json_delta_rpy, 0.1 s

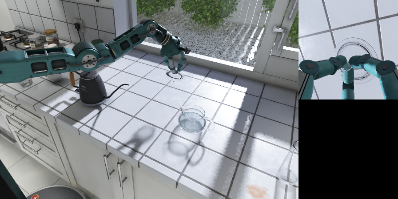R 788 160 168, 28 1 -96, -96 -2 -28, 7, tips 0 -12 152, 9 5 151, -11 6 152. Camera 472 -651 641, 18 78 -60, 97 -23 0

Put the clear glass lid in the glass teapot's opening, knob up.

{"arm": {"position": {"x": 3.1, "y": -23.5, "z": -0.7}, "rotation": {"roll": 0.0, "pitch": 0.5, "yaw": -1.8}, "grip": 0.00}}
